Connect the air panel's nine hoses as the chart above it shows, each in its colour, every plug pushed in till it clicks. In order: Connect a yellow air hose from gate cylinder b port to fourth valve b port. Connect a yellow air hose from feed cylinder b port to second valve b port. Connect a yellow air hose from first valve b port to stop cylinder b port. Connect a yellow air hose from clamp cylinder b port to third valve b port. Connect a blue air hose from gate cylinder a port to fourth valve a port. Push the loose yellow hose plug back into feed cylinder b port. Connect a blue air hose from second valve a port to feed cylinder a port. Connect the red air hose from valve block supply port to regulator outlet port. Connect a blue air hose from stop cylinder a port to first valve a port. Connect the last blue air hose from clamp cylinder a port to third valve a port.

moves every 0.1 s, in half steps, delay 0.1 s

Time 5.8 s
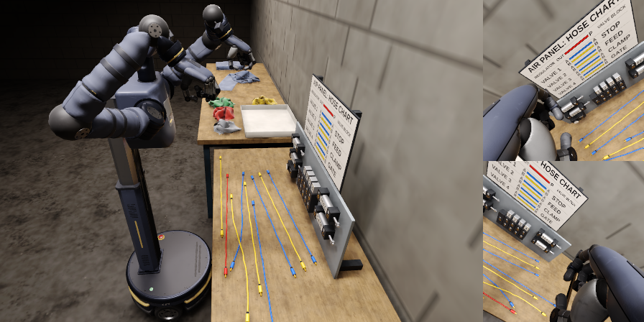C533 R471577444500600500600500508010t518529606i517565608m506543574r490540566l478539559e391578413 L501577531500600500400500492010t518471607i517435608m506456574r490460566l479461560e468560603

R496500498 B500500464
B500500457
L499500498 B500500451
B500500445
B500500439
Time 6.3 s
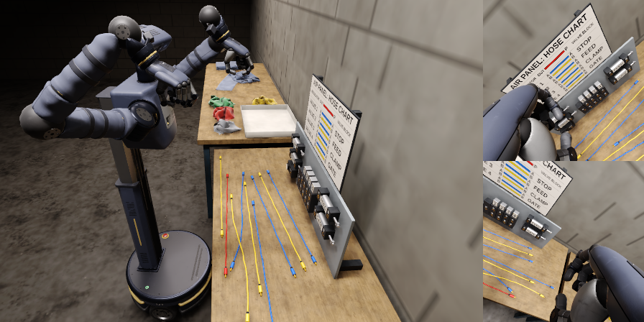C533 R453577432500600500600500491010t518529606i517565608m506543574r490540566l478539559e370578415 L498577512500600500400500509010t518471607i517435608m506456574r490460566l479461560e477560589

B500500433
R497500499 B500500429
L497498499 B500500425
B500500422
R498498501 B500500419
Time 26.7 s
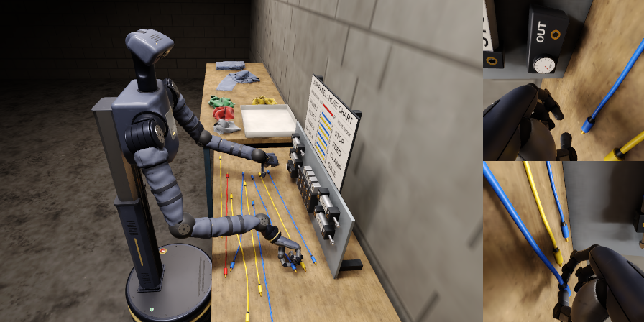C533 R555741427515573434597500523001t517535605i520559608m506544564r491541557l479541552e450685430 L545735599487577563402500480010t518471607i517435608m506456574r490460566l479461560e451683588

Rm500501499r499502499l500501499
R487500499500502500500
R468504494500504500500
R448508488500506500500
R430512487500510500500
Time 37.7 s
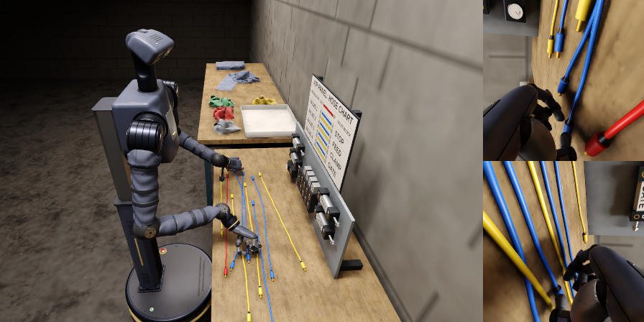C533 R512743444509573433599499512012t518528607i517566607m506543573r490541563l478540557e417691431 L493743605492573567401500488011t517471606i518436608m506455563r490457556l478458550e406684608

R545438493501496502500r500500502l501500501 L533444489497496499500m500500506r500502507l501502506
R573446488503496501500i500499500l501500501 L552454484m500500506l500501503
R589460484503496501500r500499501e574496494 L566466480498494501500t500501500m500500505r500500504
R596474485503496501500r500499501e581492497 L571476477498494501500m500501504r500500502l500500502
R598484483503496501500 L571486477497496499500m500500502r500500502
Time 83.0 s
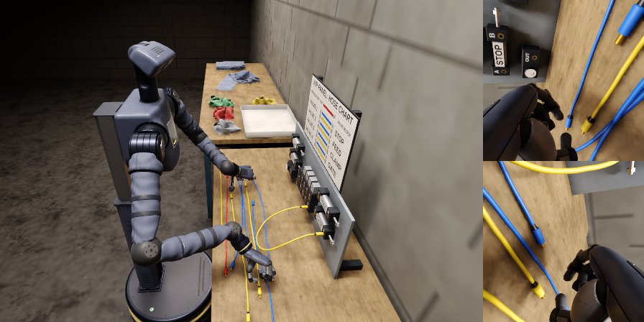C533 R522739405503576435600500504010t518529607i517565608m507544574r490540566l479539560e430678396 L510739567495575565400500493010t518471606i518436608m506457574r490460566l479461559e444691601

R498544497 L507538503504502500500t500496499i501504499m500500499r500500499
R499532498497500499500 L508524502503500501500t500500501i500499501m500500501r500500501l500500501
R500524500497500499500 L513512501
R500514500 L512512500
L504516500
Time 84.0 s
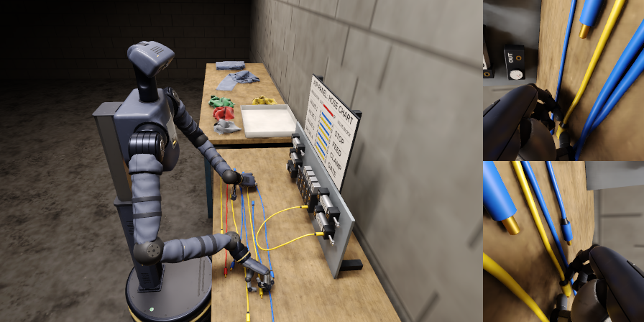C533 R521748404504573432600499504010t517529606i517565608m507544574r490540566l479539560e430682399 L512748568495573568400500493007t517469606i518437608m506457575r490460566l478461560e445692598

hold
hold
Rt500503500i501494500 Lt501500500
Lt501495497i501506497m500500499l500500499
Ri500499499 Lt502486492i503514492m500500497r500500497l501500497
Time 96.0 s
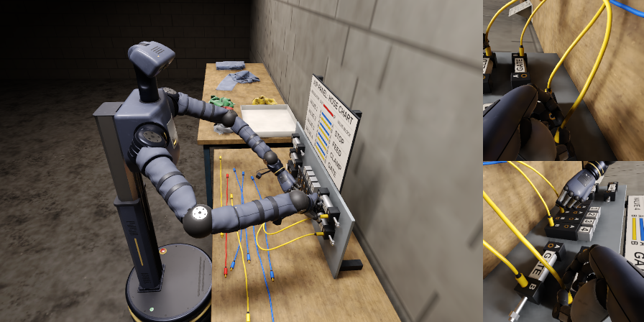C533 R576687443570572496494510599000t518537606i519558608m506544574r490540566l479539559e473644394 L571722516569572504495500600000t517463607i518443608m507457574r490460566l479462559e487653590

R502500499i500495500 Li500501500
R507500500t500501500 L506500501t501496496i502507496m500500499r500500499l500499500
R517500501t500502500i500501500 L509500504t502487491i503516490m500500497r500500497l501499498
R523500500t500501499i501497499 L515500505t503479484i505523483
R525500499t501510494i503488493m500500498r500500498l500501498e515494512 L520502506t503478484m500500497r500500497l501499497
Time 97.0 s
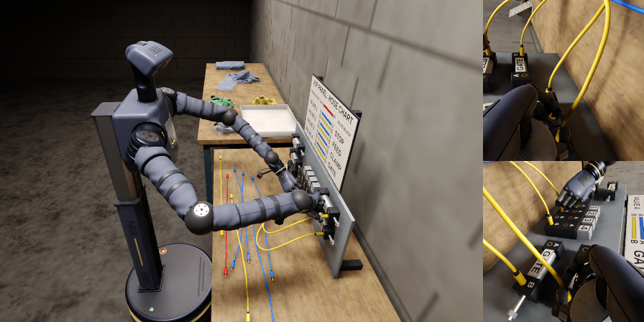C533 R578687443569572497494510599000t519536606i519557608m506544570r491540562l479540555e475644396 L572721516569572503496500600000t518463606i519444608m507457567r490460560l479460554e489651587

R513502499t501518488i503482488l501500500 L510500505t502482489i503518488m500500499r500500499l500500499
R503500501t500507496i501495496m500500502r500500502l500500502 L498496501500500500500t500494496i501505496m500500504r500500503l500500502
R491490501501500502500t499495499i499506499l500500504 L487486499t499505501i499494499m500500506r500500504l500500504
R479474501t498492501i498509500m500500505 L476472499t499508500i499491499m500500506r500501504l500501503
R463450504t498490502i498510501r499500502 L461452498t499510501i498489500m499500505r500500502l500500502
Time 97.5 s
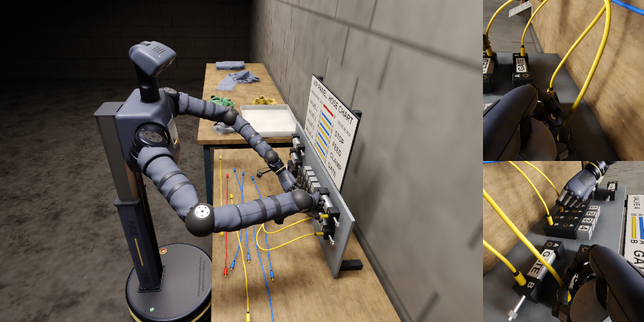C533 R577685443569572497494510599004t518533606i518561607m506544572r491540563l479539558e473642394 L570719516569572503496499600003t518466606i519440607m507457571r491460563l478460557e487652592

R447438502t499495501i499505501m500500502l500500502 L450438499t500505500i499495501r500500502l500500502
R430456494500504500500i500501500m500500501r500500502 L437450497500496500500t500501500
R413488486502512499500t500501499r500500502 L425478497498490501500r500500502
R407514480502522499500i500499500 L427496501498478501500l501500501
R410522476503530501500 L437500504500468500500r499499501l501501501
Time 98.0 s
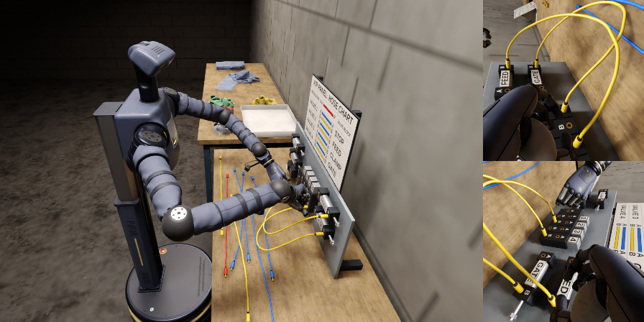C533 R557678440569572491503510599011t517529607i518566608m506544574r490540566l479539560e457636382 L553709516568573508488500599011t518471606i518434608m506457574r491460565l478460559e478660603

R417526476503534501500 L448502507500464500500
R424532477503534501500 L458506508498464501500
R432534479504534500500 L464510506498464501500
R434536478504536500500 L467510507500464500500
R436536476503536501500 L467510507500462500500
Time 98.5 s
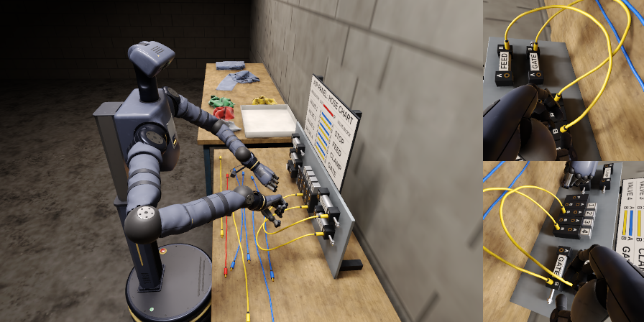C533 R536686433563572472534507594011t517529606i518565608m506544574r490540566l479539560e439629375 L541711518561573529456501590010t518471606i518434608m506457574r490460566l479461560e469674599

R437536475503536501500 L468512508501462502500
R442538475504536500500 L472514508499464503500
R443538477504536500500 L474514507498464501500e490526469
R446538477503536501500 L474514507500464500500
R446538477502536499500 L476516508500464500500
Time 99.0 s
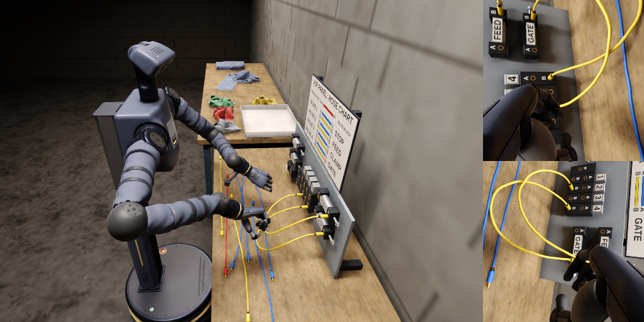C533 R520696426551573455563504578011t517529606i518565608m506544574r490540566l479539560e433625374 L533714521547575547428502569010t518471606i518434608m506457574r490460566l479461560e465683591

R446538477503536498500 L476518508501464502500
R447538476503536498500 L478518507501464502500
R450540477503536501500 L479520508498464501500
R451542479503534501500 L482520509498464501500
R451542479503534501500 L482522509501464502500
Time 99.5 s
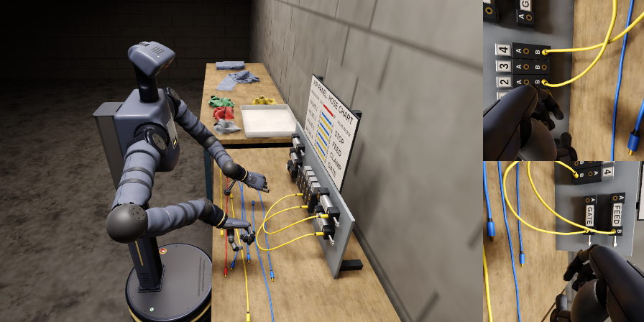C533 R505707419535574443585501553011t517529606i518565608m506544574r490540566l479539560e433627374 L526720524528576559409501541010t518471606i518434608m506457574r490460566l479461560e461689581

R451540479503536501500 L484522508501464502500
R454542479503536501500 L484526508500464500500
R456542478502536499500 L484528508498464501500e492506465
R460544481502536499500 L485532507498464501500
R463542483503534501500e518534510 L488534507500464500500
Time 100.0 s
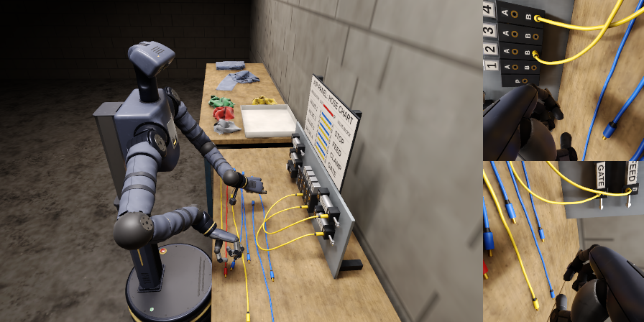C533 R492718413515576437597499523011t517529606i518565608m506544574r490540566l479539560e435636375 L521727526506577564400501509010t518471606i518434608m506457574r490460566l479461560e459691570

R470540486501528502500 L490540506500472500500
R479534489500520500500 L493542504498480501500
R485522495500512500500 L497528502498488501500
L498510501500496500500
R500500500
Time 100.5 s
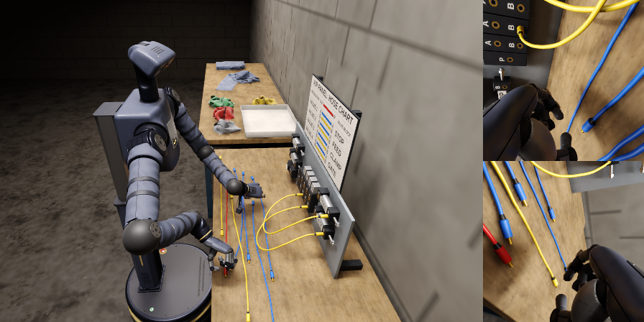C533 R487725410505577436600499507011t517529606i518565608m506544574r490540566l479539560e438641377 L519735527495577564400500492010t518471606i518434608m506457574r490460566l479461560e456693564

hold
hold
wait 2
R503502501 L503502501
hold
hold
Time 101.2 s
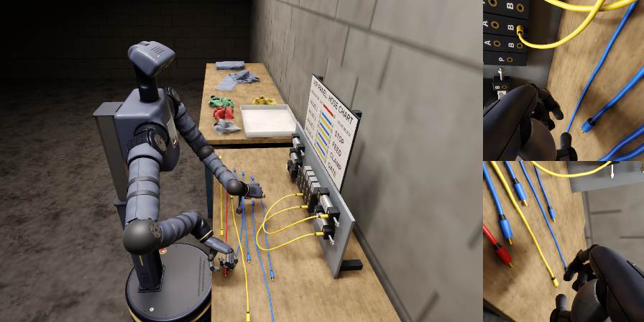C533 R487726410505577436600499507011t517529606i518565608m506544574r490540566l479539560e438642377 L519735527495577564400500492010t518471606i518434608m506457574r490460566l479461560e457693564

hold
L499524506503508501500
L497548511507516500500
L496552512507516500500
L498542508504512500500
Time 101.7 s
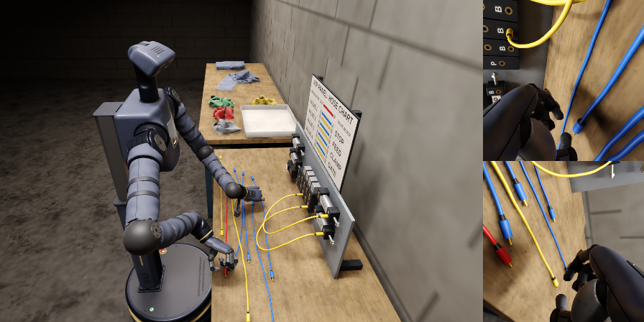C533 R487726411505577436600499507011t517529606i518565608m506544574r490540566l479539560e438642377 L519743529500574567400500500010t518471606i518434608m506457574r490460566l479461560e455694566

L499534503502508499500
L500524500502506499500
L500512500
hold
L498504501
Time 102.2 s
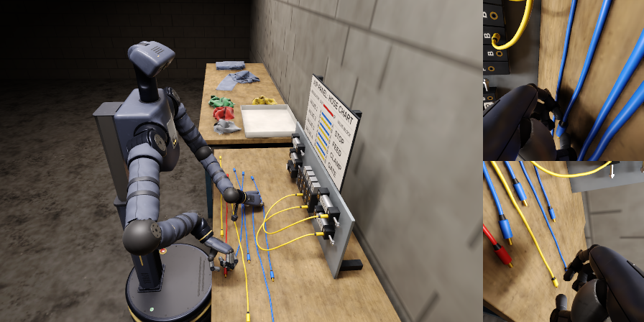C533 R487726410505577436600499507011t517529606i518565608m506544574r490540566l479539560e438642377 L519748530504573568400501505010t517471606i518435608m506457574r490460566l479461560e454694567

hold
Lt500496500i500504500
Li500505500
Lt501496500
Li501505500
Li501505500
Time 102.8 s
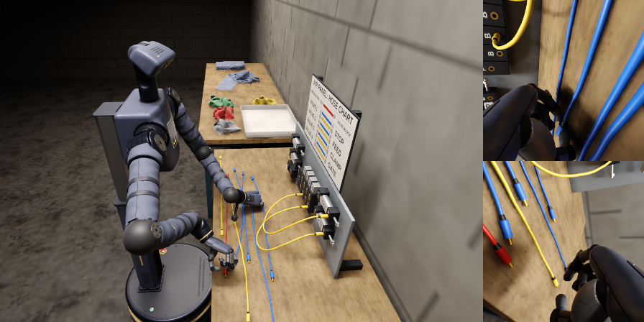C533 R487726410505577436600499507011t517529606i518565608m506544574r490540566l479539560e438642377 L520748530504573568400501505005t517467606i518438608m506457574r490460566l479461560e454694567

Lt500498500
Lt500498500i500505500
Lt500498499i500504499m500499500
Lt501490494i502511493m500500498r500500498l500499498
Lt503482489i504518488m501500497r500500497l501500497
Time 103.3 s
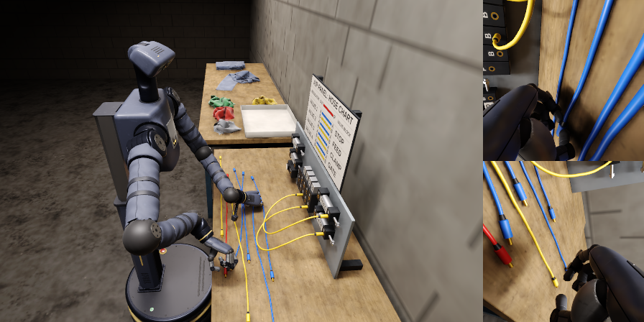C533 R487726410505577436600499507011t517529606i518565608m506544574r490540566l479539560e438642377 L520748530504573568400501505002t517466606i518441608m506457574r490460565l479461559e454694567

Lt503479487i505520486m500500497
L497502499i505521486m500500497r500500497l501500497
L498500501t503479487m500500497r500500497
L498492501m500500497l500500498
L498482501m500500497r500499497l500500498
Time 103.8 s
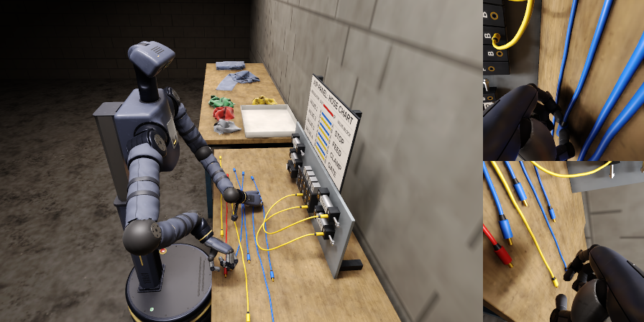C533 R487726410505577436600499507011t517529606i518565608m506544574r490540566l479539560e438642377 L519747530504573568400500505002t518465606i518441608m506457569r490460561l479461555e454694567

L500468496t502482488i504518488m500500497l500500498
L500462493t501486492i503514492m500500497r500499497l500499498
L500474496t500490494i502510494m500500497r500499497l500499498e512494504
Lm500500497l500499498e509496504
L501498502m500499498r500499498
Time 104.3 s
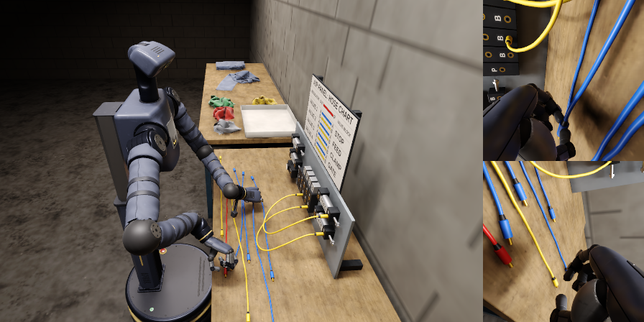C533 R487726410505577436600499507011t517529606i518565608m506544574r490540566l479539560e438642377 L519741529504573568400501505002t518466606i518441608m506457564r490459557l478460552e455694568

hold
L498500504m500498499r500498499l500499499
L495502527
L494504555500498500500
L493504582500496500500
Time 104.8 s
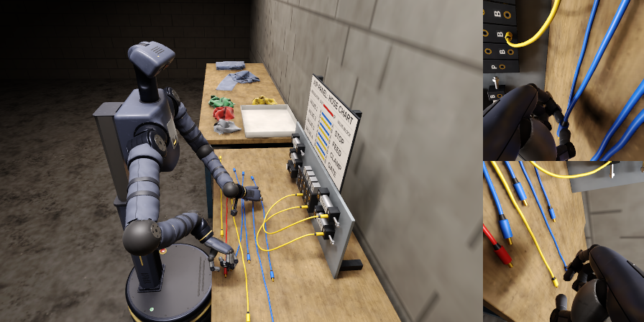C533 R487726410505577436600499507011t517529606i518565608m506544574r490540566l479539560e438642377 L519741534503573568400500505003t518466606i518441608m506455562r490457555l478458550e454694573

L490504598500496500500
L488506605500494500500
L488508605500492500500e474490582
L488508605500492500500e476486579
L488510602501492502500e473484574
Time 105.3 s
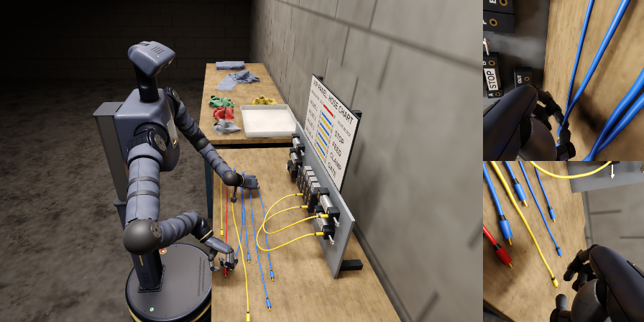C533 R487726410505577436600499507011t517529606i518565608m506544574r490540566l479539560e438642377 L515743562499573568400500499003t518466606i518441608m506454562r490457555l478458550e447693595

L489514592501492502500e474486561
L490516579500490500500e478486547
L494518558500492500500
L497516540500494500500
R500500500 L498512520
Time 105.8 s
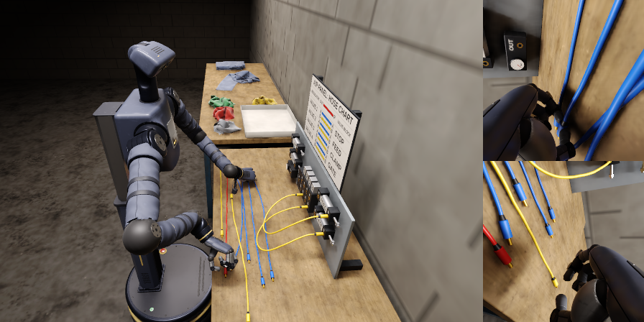C533 R487726411505577436600499507011t517529606i518565608m506544574r490540566l479539560e438642377 L513747580494573568400500492003t518466606i518441608m506454562r490457555l478458550e441690606

hold
hold
Li502511494
hold
hold
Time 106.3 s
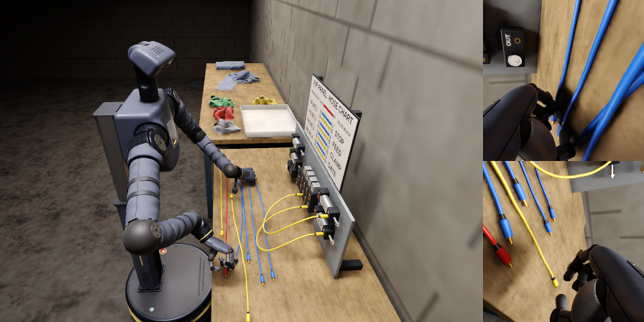C533 R487726411505577436600499507011t517529606i518565608m506544574r490540566l479539560e438642377 L513747581494573568400500491003t518466606i518441608m506454562r490457555l478458550e441690606

L498500501t501491495i502510495m500501501r499501501l500500501
L497498499t500496498i501503497m500501505r500503503
Lt500503501i500496500m500500507r500503506l501502504
L500496500t499506502i499494500m500501510r500502509l501502505
R498494508 L500480500t499507502i499494500
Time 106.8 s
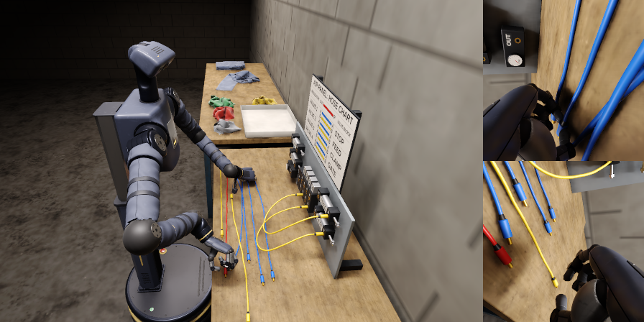C533 R487726411505577436600499507011t517529606i518565608m506544574r490540566l479539560e438642377 L513747581494573568400500491006t518468607i518438608m506456570r490460561l478460554e441690607

R498490520 L499462503t499504500m500500502
R498490542 L495446508t500501499i500499500m500500502r500500502l500500502
R496490561 L487436517
R494492581 L471436540497500499500l500500502
R492496597 L455444564
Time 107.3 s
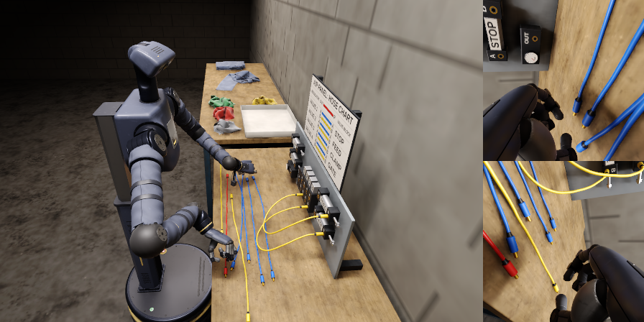C533 R486723423505577436600499507011t517529606i518565608m506544574r490540566l479539560e443651381 L509733585494574567400500492011t517472607i518435608m506456574r490460566l478461558e438686614

R491500602e549590559 L443456578l501500502e452448582
R492502600 L439466583498498501500
R496504595 L435478585
R494508593e510588576 L435486585
R494510589e457604581 L437494584497500499500
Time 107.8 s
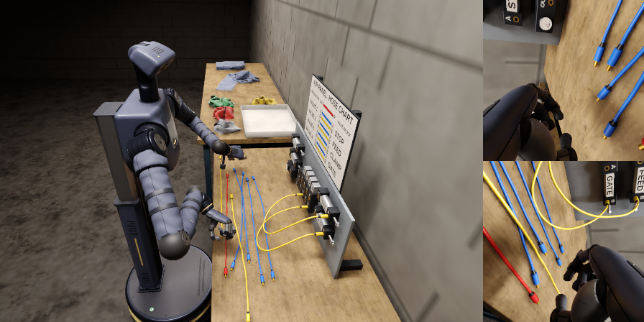C533 R485724450505577436600499507011t517529606i518565608m506544574r490540566l479539560e452675399 L493725607494575566400500491011t517472607i518435608m506456574r490460566l479461559e423669635

R493512582e425606584 L437498584
R491516576e434588586 L435506585
R492520578e455566587 L435514585498498501500
R496526576e462550583 L442524581
R497532568e458540576 L448532572
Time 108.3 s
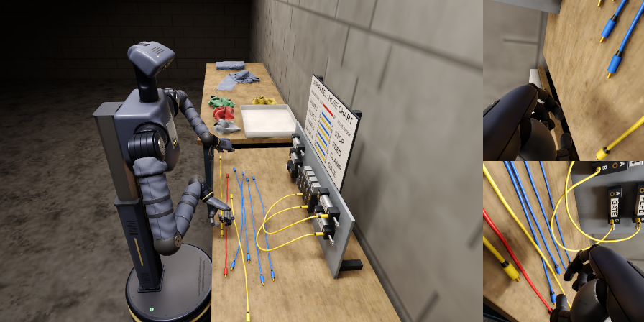C533 R482729471505577436600500507011t517529606i518565608m506544574r490540566l479539560e437696423 L476727630494576564400500491011t517472607i518435608m506456574r490460566l479461559e411644647

R498536546e457528555 L460538553
R498534527e460518534 L475540532499498498500
R497522511e475508516 L489526512
R499510503 L497510502
hold
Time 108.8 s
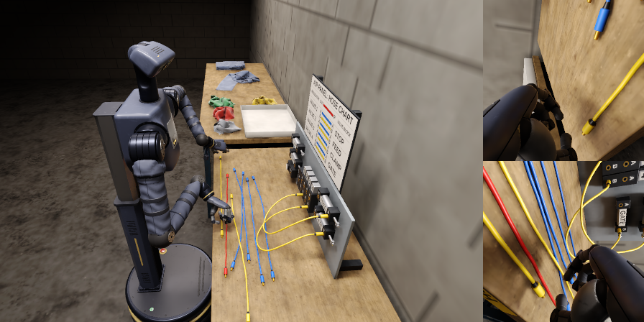C533 R482735479505577436600499507011t517529606i518565608m506544574r490540566l479539560e429701432 L470735638494577564401500490011t517472607i518435608m506456574r490460566l479461559e410641648

hold
R499524494498498501500t500502500i500498500e476502503 L498524504503504501500
R499548487494498501500t501503499i501497499m500500499l500500499e453504508 L496548509506506501500
R497552488493498500500t500502500i500498500m501500500l500499500e455506511 L495552508506506501500
R499542494496498498500t501504498i501496498m500500499r500500499l500500499e475504509 L498542504506504501500
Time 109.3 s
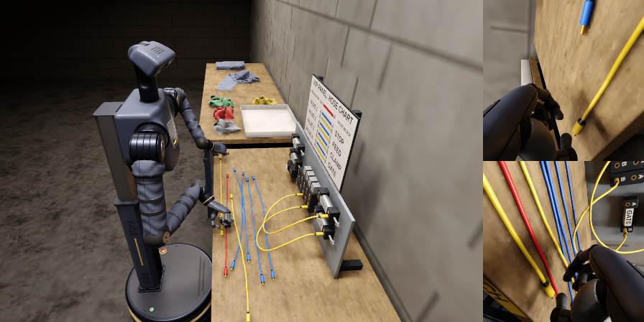C533 R482743476505574433600500508007t518531606i518563607m506544574r490540566l479539559e422702433 L469743639495575566400500493011t517472607i518435608m506456574r490460566l479461559e409647646

R501532497497498499500t500500501i499500500m500500501r500501500l501500500 L498532501504502500500
R500524500t500502499i500497499m500500499r500500499l500500499 L500524500502502499500
R500514500t500498501i500501501m500500501r500500501l500500501
Ri499503502 L502504499
Ri499503503
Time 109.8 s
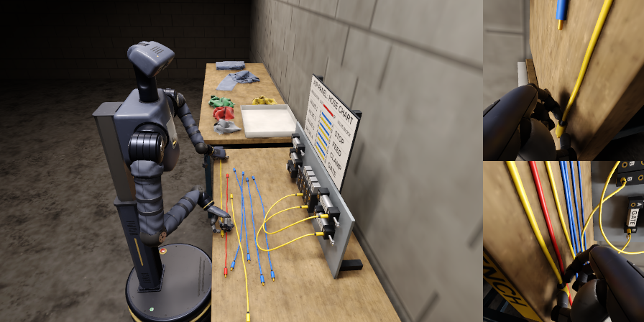C533 R482747476507574433600499509006t518531606i518561606m506543574r490540566l478539560e421702434 L469748639496573568400500495011t517471606i518435608m506456574r490460566l479461559e409652645

Ri499503503 Lt501500500
Rt500504500i500499503 Lt501496500i501504500
Rt500505500i500497502 Lt501495500
Li500505500
R497512499498500504500t500503500i500496501 Li500505500
Rt500502498i500497499m500500499r500500499l501500499 Li500505500
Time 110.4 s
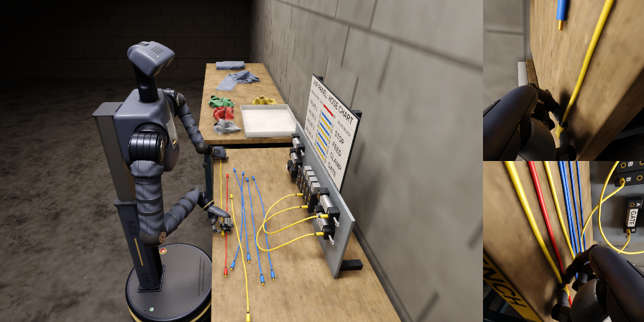C533 R482747476507574433600498509002t518534607i518560607m506543575r490540566l478539560e421702434 L469748639497573568400500495005t517467606i518438608m506456574r490460566l479461559e409652645

Rt501512493i502489494m500500497r500500497l501500497 Lt500499500i500505500
Rt503520487i504482489 Lt500501500i500501500
Rt503522486i504480488m500500497r500500497l501500497 Lt501493496i502507496m500500498r500499498l500500499
Rm500500497r500500497l501500497 Lt502484491i503515490m500500497r500500497l500500497
Rm500500497r500500497 Lt503479487i504520486m500500497
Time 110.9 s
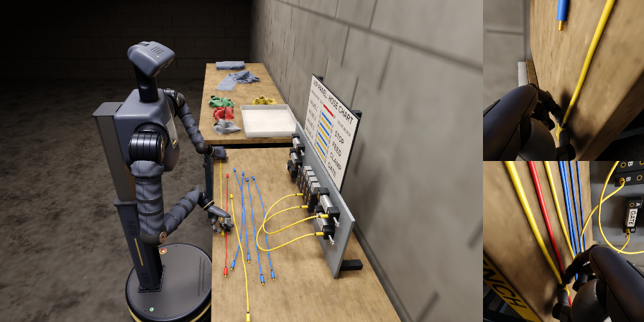C533 R482747476507573432600498508001t517535606i518559606m506543571r490540563l479539557e421702434 L469748639497573568400500495002t518466605i519441607m506456573r490460565l479460559e409652645

Ri504479487m500500497r500500497l500500498 Lm500500497r500500497
Rt503522485m500500497r500500497l500500498 Lt503479487i503521486m500500497r500500497l501499498
R497508499 L499500498m500500497l501499498
R496500500m500500497r500501497l500501498 L499492498m500500497r500500497l501499498
R496490500 L500482500t503479486m500500497l500500498
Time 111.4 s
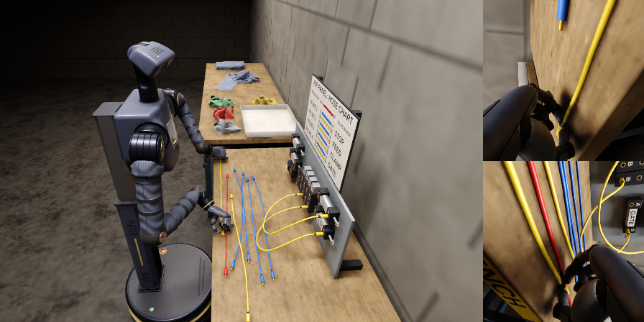C533 R482747476507573432600498508001t517535607i519559607m507544567r490540559l479539553e421702434 L469748639496574568400500494002t518465606i519441608m506456569r490460561l479460555e409651645

R497476502 L501466497t502482489i503518488m500500497r500499497l500500498
R499464506t504523484i504478485m500501498r499501499l500501499e493500507 L500460493t501486492i502514491m500500497l500500498
R499472506e491500508 L500474493t501491494i502510494m500500497r500499497l500499498
L501492497t501491495l500499498
Rm500501499r500502499l500501499 Li499510494m500499498r500499498
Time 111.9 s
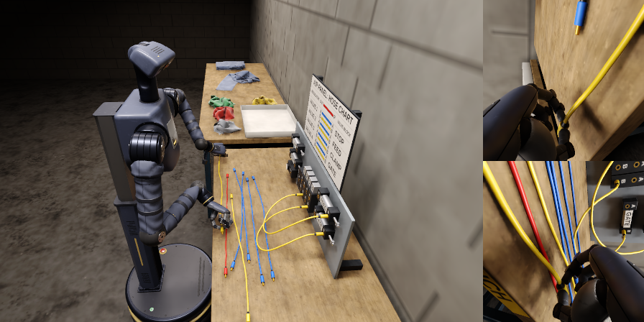C533 R482741477506573432600500509001t517535607i519559608m507545563r490541557l478541552e420702435 L469741638496574568400500494001t517465606i522441608m506456564r490459557l479459552e409646647

hold
hold
R501514497502500499500 Lr499498500
R502528496
R502530496501500497500 L500500500
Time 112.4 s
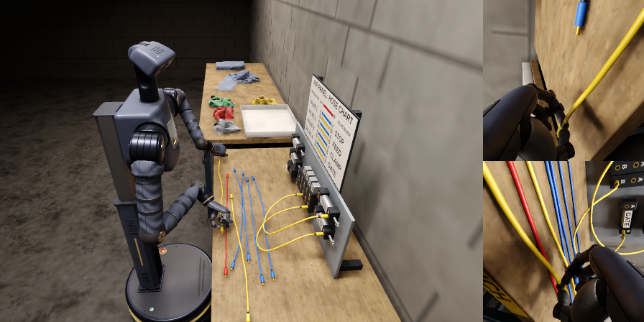C533 R482743477506573432600499509002t517535607i519559608m507545563r490543556l478542551e420702435 L469741638496573568400500494002t517465606i521441608m506455562r490457556l478458551e409646647

R502524496
R501514497502500499500
Rt504524483i505478484
hold
hold
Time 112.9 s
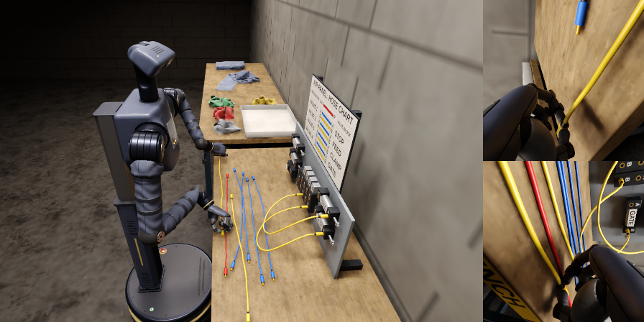C533 R482747476507574433600498509002t517535607i518558608m507545563r490543556l478542551e419702434 L469741638496573568400500494002t517465606i521441608m506455562r490457556l478458551e409646647

Rt504522484i505480486m500499501r500500501l500500501
Rt502512492i502490493m500499505r500498503l501498502
Rt501499498i500502499m500497508r500498505l501497507 Lt503491496
Rt500494500i499507500m500500507r500498508l501498507
Rt500493501i499508501l500499506
Rt500493501i499508502m500501505r500500504
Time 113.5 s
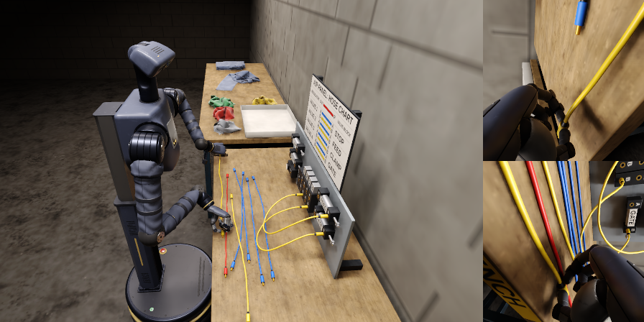C533 R482747476507574433600498508005t517532606i518561607m507543570r490540563l479539558e419702434 L469741638496573568400500494002t519466606i521442608m506455562r490457556l478458551e409646647

Rt500498499i499506501m500499503r500500502
Rt500500499m500500502
R501494502
R502480503501500502500
R502466503504500502500i500499500
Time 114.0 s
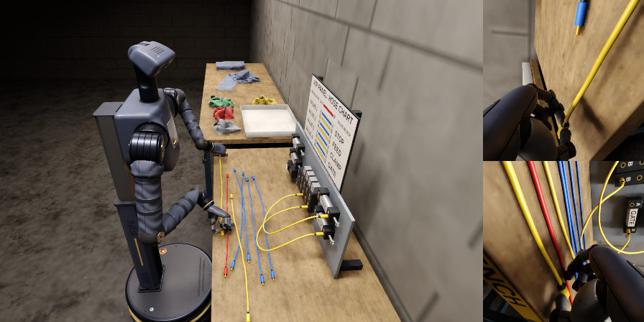C533 R482746477507574433600498509012t517528606i517568608m507544574r490540566l478539559e419702434 L469741638496573568400500494002t519466606i521442608m506455562r490457556l478458551e409646647

R498458504506500501500i500497500
R496460505504500502500
R496466505504500502500e483502511
R498476504i500499500e478502514
R498488501e486502508
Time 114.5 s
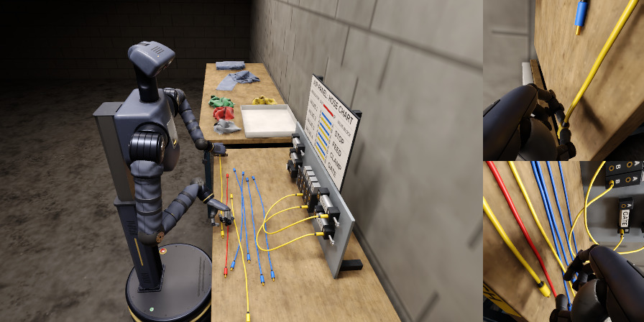C533 R482736478506577436600500509011t517528606i517565608m507544574r490540566l478539559e416702436 L469741638496573568400500494002t519466606i521442608m506455562r490457556l478458551e409646647

hold
hold
hold
R502526492496496500500t500501499i500498499
R502548485493492500500t501506498i501494498m500500499r500500499l501500499
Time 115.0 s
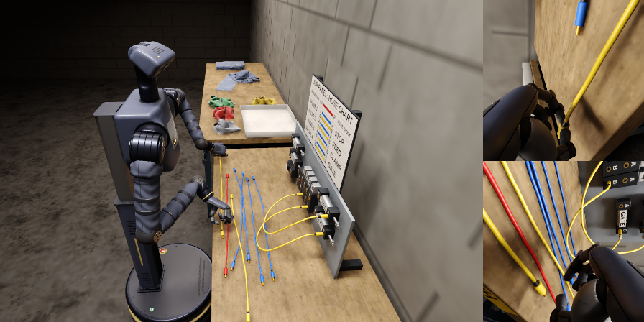C533 R482737477506576435600500510010t517529606i517565608m507544574r490540566l478539559e416702435 L469741638496573568400500494002t519466606i521442608m506455562r490457556l478458551e409646647

R500552486493492500500t500502499i500498499m500499500r500500501l501500500
R497540492494494499500t501506498i501494498m500500498r500500498l500500498
R491524496t500499501i500499501m500500501r500500501l500500501
R485512498t501503499i501496499m500500499r500500498l500500499
R488512500t499497502i499504502m500500502r500500501l500500501
